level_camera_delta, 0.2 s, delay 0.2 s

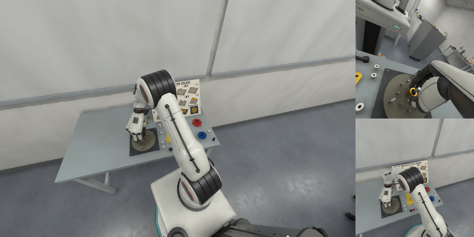R -253 748 445, -1 100 -3, -22 -3 -98, 19, tips 21 46 176, 34 87 178, 9 86 178, -15 61 80, -31 60 72. Camera 804, 0 77 64, 100 0 0

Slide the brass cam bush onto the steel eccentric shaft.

R501512500500500500485t501510498i499495499m499496498r500500500l501500500
